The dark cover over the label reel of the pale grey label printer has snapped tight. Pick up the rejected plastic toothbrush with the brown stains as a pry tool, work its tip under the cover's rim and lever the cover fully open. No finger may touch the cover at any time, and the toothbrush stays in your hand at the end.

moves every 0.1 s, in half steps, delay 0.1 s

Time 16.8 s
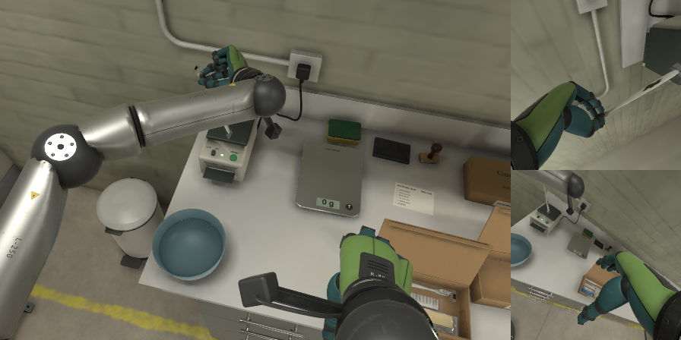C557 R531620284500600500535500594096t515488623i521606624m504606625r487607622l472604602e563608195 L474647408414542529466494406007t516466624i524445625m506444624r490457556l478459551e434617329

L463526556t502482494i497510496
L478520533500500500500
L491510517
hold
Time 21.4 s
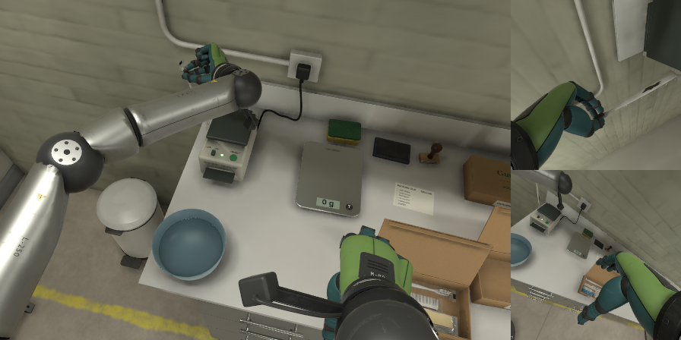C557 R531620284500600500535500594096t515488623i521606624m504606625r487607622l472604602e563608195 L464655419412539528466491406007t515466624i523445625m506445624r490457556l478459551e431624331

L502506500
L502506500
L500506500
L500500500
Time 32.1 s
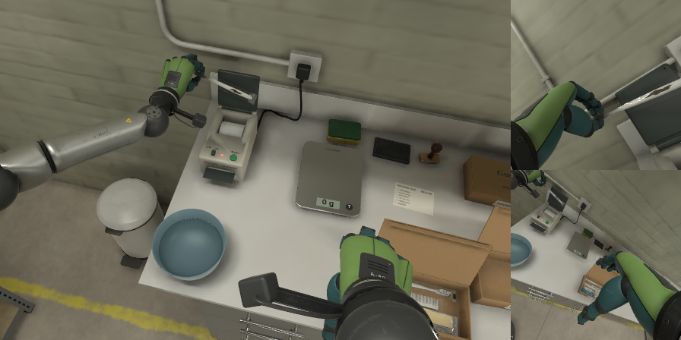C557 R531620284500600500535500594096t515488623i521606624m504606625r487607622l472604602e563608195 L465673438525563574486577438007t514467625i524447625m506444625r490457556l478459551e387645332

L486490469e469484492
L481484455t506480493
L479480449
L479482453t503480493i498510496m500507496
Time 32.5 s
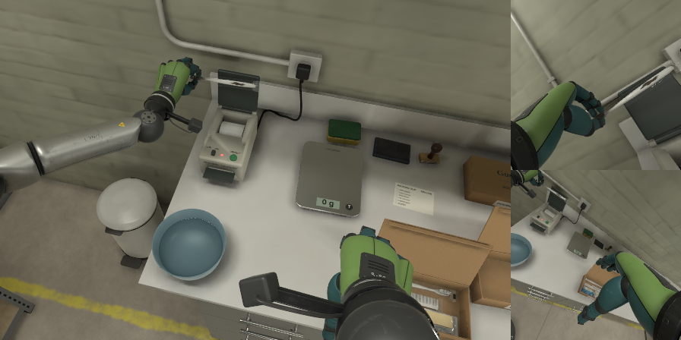C557 R531620284500600500535500594096t515488623i521606624m504606625r487607622l472604602e563608195 L463671431524563574486577438007t517466625i524445626m506446624r490457556l478459551e381643330

L484488465
L493494482
hold
hold
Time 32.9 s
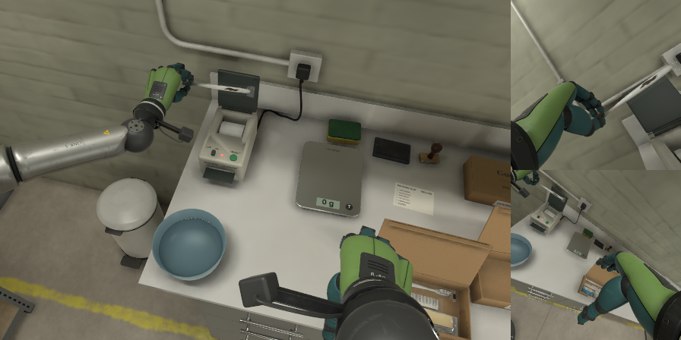C557 R531620284500600500535500594096t515488623i521606624m504606625r487607622l472604602e563608195 L459668424524563574486577438006t517466625i524445626m506446624r490457556l478459551e373641328

hold
hold
hold
Lt501481493
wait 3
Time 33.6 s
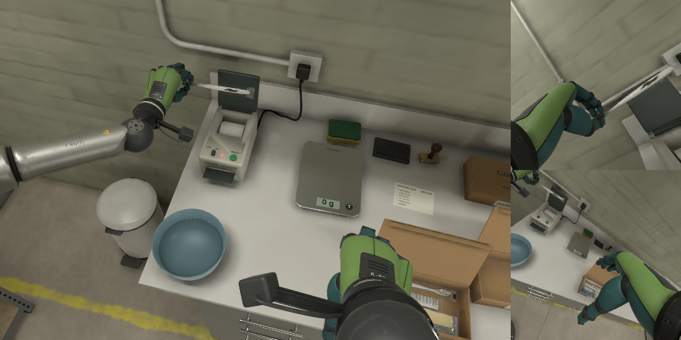C557 R531620284500600500535500594096t515488623i521606624m504606625r487607622l472604602e563608195 L459668424524563574486577438007t516466625i524445625m506445624r490457556l478459551e373641328

hold
hold
hold
hold
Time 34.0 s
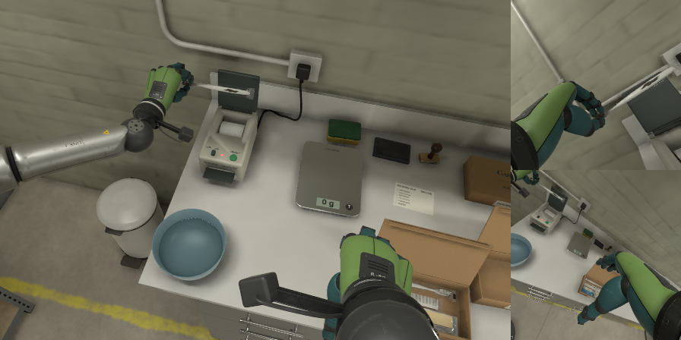C557 R531620284500600500535500594096t515488623i521606624m504606625r487607622l472604602e563608195 L459668424524563574486577438007t516466625i524445625m506445624r490457556l478459551e373641328

hold
hold
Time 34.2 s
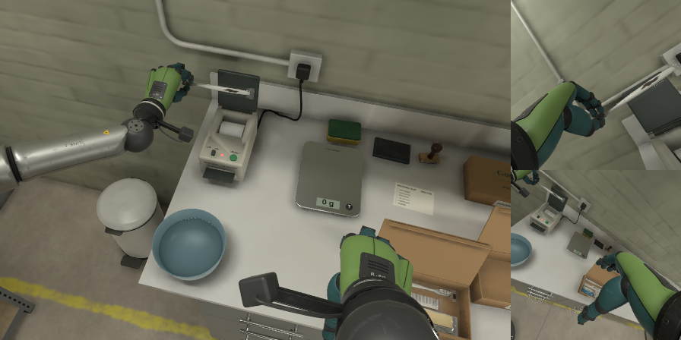C557 R531620284500600500535500594096t515488623i521606624m504606625r487607622l472604602e563608195 L459668424524563574486577438007t516466625i524445625m506445624r490457556l478459551e373641328

hold
hold
hold
hold
hold
hold
hold
hold
hold
hold
hold
Lt501480493m499506497
hold
hold
hold
hold
hold
hold
hold
hold
hold
hold
hold
hold
hold
hold
hold
hold
hold
hold
hold
hold
hold
hold
hold
hold
hold
hold
hold
hold
hold
hold
hold
hold
hold
hold
hold
hold
hold
hold
hold
hold
hold
hold
hold
hold
hold
hold
hold
hold
hold
Li497511496m500507497
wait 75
done
